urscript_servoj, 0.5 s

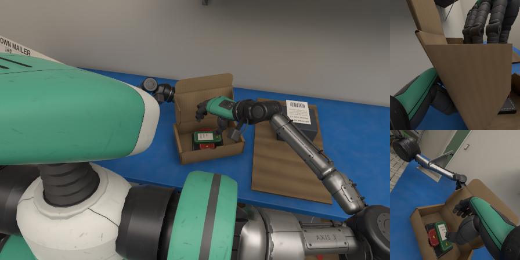R joints 48 76 -37 125 103 -44 -28, 460 -150 931, 16 29 -94, 44 84 33, 51, tips 15 14 124, 21 80 125, 4 80 125, -13 81 122, -27 82 109. L joints 55 8 -39 74 77 -61 -26, 564 -111 851, -16 -49 -86, -48 80 -36, 50, tips 15 -14 124, 21 -80 125, 4 -79 125, -13 -80 122, -27 -82 109. Torso joints 191. Base. Camera -81 -216 1513, 65 13 -74, 20 -98 0
servoj([0.8377, 1.3214, -0.6540, 2.1763, 1.8054, -0.7744, -0.4894]) # right
rq_move(120) # right
set_thumb([0.015, 0.014, 0.124]) # right
set_index([0.021, 0.080, 0.125]) # right
set_middle([0.004, 0.080, 0.125]) # right
set_ring([-0.013, 0.081, 0.122]) # right
set_little([-0.027, 0.082, 0.109]) # right
servoj([0.9659, 0.1478, -0.6789, 1.2949, 1.3492, -1.0633, -0.4475]) # left
rq_move(121) # left
set_thumb([0.015, -0.014, 0.124]) # left
set_index([0.021, -0.080, 0.125]) # left
set_middle([0.004, -0.079, 0.125]) # left
set_ring([-0.013, -0.080, 0.122]) # left
set_little([-0.027, -0.082, 0.109]) # left
set_torso([0.191])
set_base([0.000, 0.000, 0.0000])

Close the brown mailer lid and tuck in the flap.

servoj([0.6674, 1.4093, -0.6339, 2.1859, 1.9842, -0.5787, -0.7350]) # right
rq_move(131) # right
set_thumb([0.015, 0.015, 0.124]) # right
set_index([0.021, 0.078, 0.125]) # right
set_middle([0.004, 0.078, 0.125]) # right
set_ring([-0.013, 0.078, 0.122]) # right
set_little([-0.027, 0.081, 0.109]) # right
rq_move(122) # left
set_thumb([0.016, -0.014, 0.125]) # left
set_middle([0.004, -0.080, 0.125]) # left
set_base([0.000, 0.000, -0.0001])
